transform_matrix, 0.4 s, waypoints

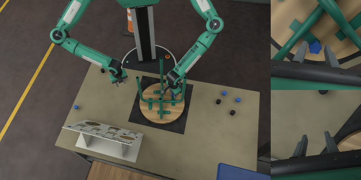R 516 -203 118, 0 0 -100, -34 94 0, 42. L 608 144 48, 1 1 -100, -91 -42 -1, 42. Base. Camera 1319 -6 1431, -49 -7 -87, 7 99 -12
right matrix: -0.939 -0.343 0.002 0.516 -0.343 0.939 0.001 -0.203 -0.002 0.000 -1.000 0.118; gripper: 0.042
left matrix: 0.425 -0.905 0.008 0.608 -0.905 -0.425 0.012 0.144 -0.007 -0.012 -1.000 0.048; gripper: 0.042
base: 0.000 0.000 0.000

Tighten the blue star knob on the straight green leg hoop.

right matrix: -0.939 -0.343 0.002 0.516 -0.343 0.939 0.000 -0.203 -0.002 0.000 -1.000 0.118
left matrix: 0.970 -0.245 -0.007 0.609 -0.245 -0.970 -0.002 0.143 -0.006 0.004 -1.000 0.049
